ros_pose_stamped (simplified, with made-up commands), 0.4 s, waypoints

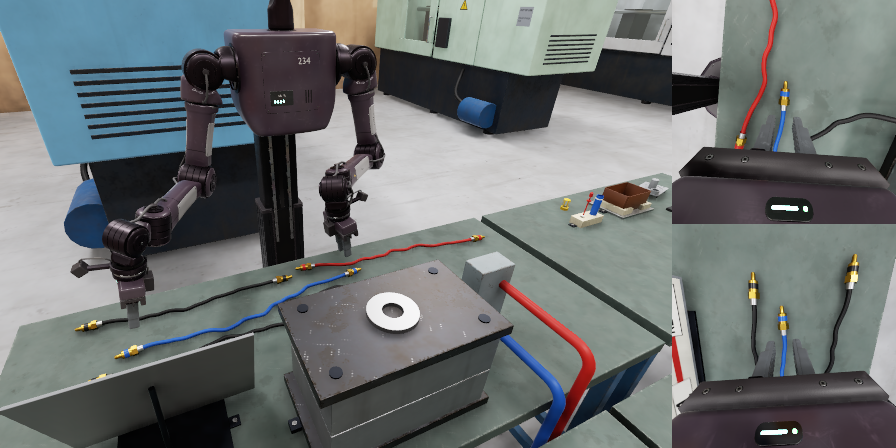R 423 -495 965, 2 -17 -98, -99 -12 0, 24. L 356 66 965, -2 18 -98, 99 12 0, 24. Base. Camera 1178 -332 1586, -79 35 -51, 40 92 1
right_pose: {position: {x: 0.4228, y: -0.4955, z: 0.9652}, orientation: {x: 0.745, y: -0.662, z: 0.065, w: 0.059}}
right_gripper: {position: 0.0244}
left_pose: {position: {x: 0.3563, y: 0.0657, z: 0.9647}, orientation: {x: -0.662, y: -0.744, z: -0.061, w: 0.066}}
left_gripper: {position: 0.0244}
base: {forward: 0.0000, left: 0.0000, turn_left: 0.000}

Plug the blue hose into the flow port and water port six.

right_pose: {position: {x: 0.4241, y: -0.4934, z: 0.8748}, orientation: {x: 0.745, y: -0.662, z: 0.065, w: 0.059}}
left_pose: {position: {x: 0.3560, y: 0.0668, z: 0.8752}, orientation: {x: -0.659, y: -0.747, z: -0.061, w: 0.067}}
